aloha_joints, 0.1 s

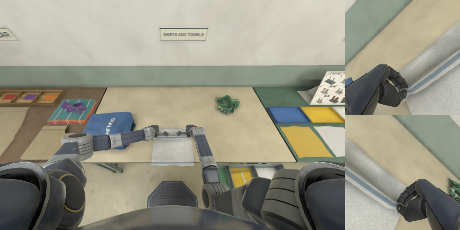R joints -48 12 46 67 -9 -44 2, 489 -120 849, -11 0 -99, 99 7 -11, 0, tips 16 40 123, 21 57 126, 4 54 125, -13 50 122, -28 51 109. L joints 35 48 -117 67 16 -42 78, 486 121 848, -10 1 -99, -99 5 10, 0, tips 12 -41 122, 22 -55 125, 4 -56 125, -12 -50 122, -28 -53 109. Torso joints 800. Base. Head 0 54. Camera 107 1 1651, 58 0 -81, 0 -100 0
[0.609, 0.842, -2.040, 1.177, 0.276, -0.725, 1.356, 0.00, 0.012, -0.041, 0.122, 0.022, -0.055, 0.125, 0.004, -0.056, 0.125, -0.012, -0.050, 0.122, -0.028, -0.053, 0.109, -0.833, 0.208, 0.796, 1.166, -0.164, -0.774, 0.029, 0.00, 0.016, 0.040, 0.123, 0.021, 0.057, 0.126, 0.004, 0.054, 0.125, -0.013, 0.050, 0.122, -0.028, 0.051, 0.109, 0.800, 0.000, 0.000, 0.000, 0.000, 0.950]

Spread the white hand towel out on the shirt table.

[0.589, 0.838, -2.034, 1.136, 0.306, -0.701, 1.336, 0.00, 0.017, -0.055, 0.117, 0.021, -0.046, 0.121, 0.004, -0.053, 0.123, -0.012, -0.050, 0.122, -0.028, -0.053, 0.109, -0.815, 0.226, 0.797, 1.128, -0.171, -0.759, 0.016, 0.00, 0.017, 0.055, 0.117, 0.020, 0.046, 0.122, 0.004, 0.049, 0.123, -0.013, 0.050, 0.122, -0.028, 0.051, 0.109, 0.800, 0.000, 0.000, 0.000, 0.002, 0.950]
